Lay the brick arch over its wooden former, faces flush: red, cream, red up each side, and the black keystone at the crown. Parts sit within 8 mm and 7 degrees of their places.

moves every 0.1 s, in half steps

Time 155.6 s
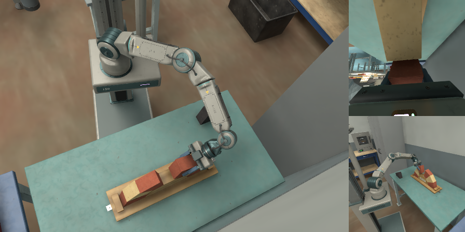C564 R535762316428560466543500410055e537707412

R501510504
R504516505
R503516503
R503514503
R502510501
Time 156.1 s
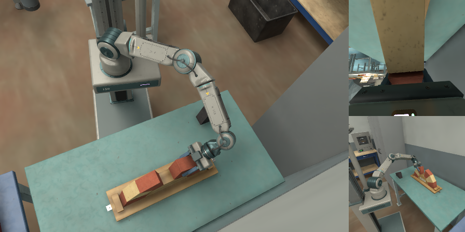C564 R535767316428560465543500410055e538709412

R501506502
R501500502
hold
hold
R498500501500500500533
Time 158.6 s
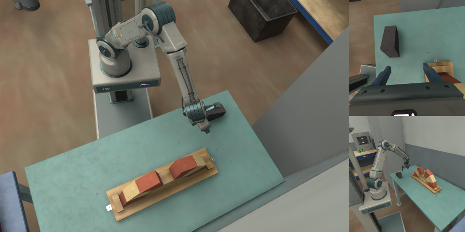C564 R565771373539591518543499410088e506662420

R523522560521500457500
R520520557520500459500
R520518555518500462500
R517518553517500464500
R515516548516500467500
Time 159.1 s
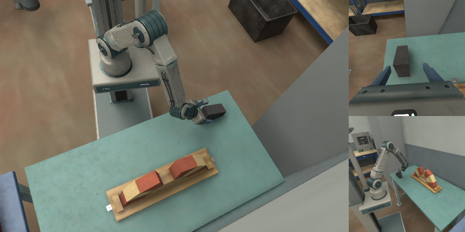C564 R571776389567568531543499410088e499664409

R513512538511500474500
R508510529508500483500
R505506519
R503504510503500497500
hold
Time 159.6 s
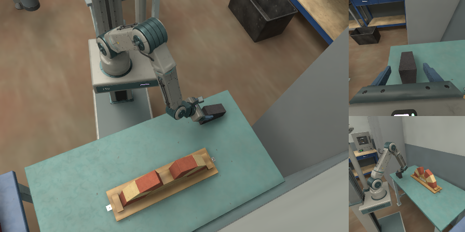C564 R573778394574558534543499410088e499667404

hold
hold
R505516503
R514534506499500498500
R524550510e534538482
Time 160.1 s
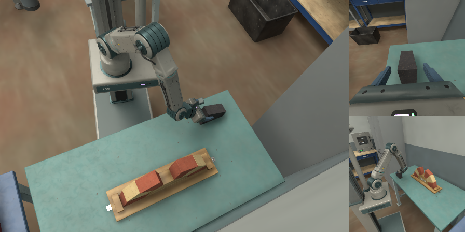C564 R575783395574557534543499410088e501670402

R527558513501498498500e540546480
R527560515
R524554512500500500500
R517540510
R512526507500502500460
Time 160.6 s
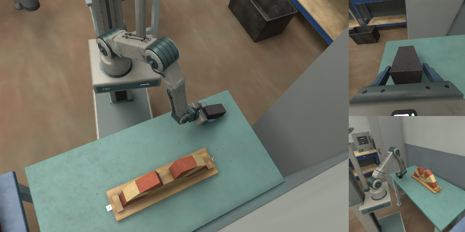C564 R581797398574557535543499410088e510682397

R505514505500500500460
R502506501500500500460
R500502500500500500487
hold
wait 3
R500486500
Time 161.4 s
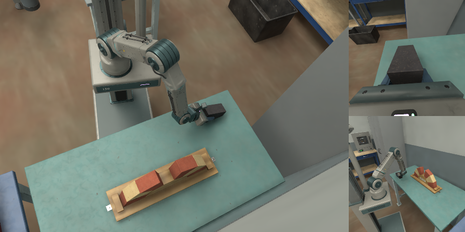C564 R582798398575557535543499410055e511683397

R495468497499500502500
R482440480496500507500
R464424462493500512500
R449418446489500520500
R444424441488500524500
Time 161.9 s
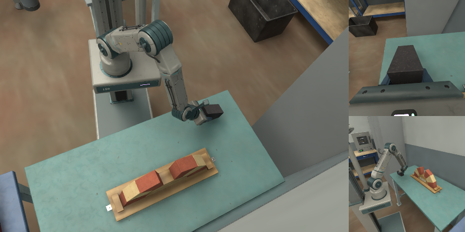C564 R573783390565570530543499410055e504670405

R443432439487500527500
R443440437485500529500
R440440436484500532500e488468547
R438438434484502532500e493474543
R435436433484502532500
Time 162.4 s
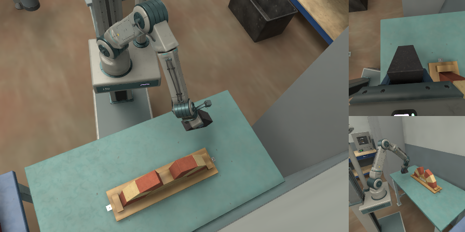C564 R557768373540590519543500410055e499659418

R432436430483500534500
R429434426481500536500
R428430422481500536500
R426428421481500536500
R423426420480500539500
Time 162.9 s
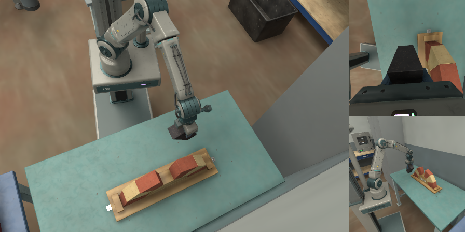C564 R538751353505600503543500410055e499657424

R423426420480500539500
R423424420480502539500
R423422418479502537500
R427426417483500534500
R447450415489500526500
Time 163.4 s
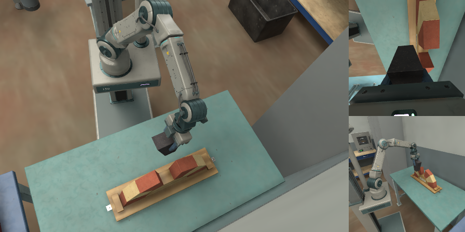C564 R518733332471595487543500410055e503660421

R472482414492500517500
R502520418
R523542427
R527542441
R519528457
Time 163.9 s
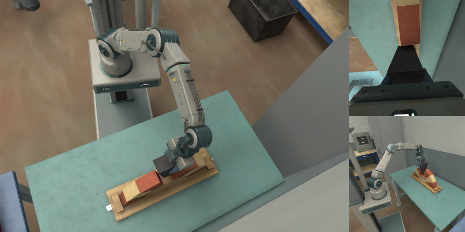C564 R521742312467593485543501410055e510675405

R510512476
R503500489
hold
hold
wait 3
R497490503
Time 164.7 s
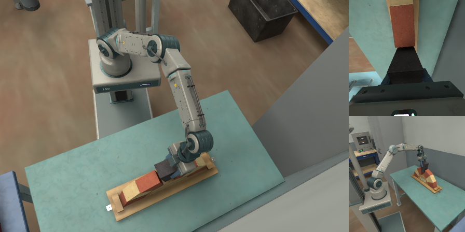C564 R522744310467593485543500410055e511679401

hold
hold
R501492502499500502500
hold
R501494502
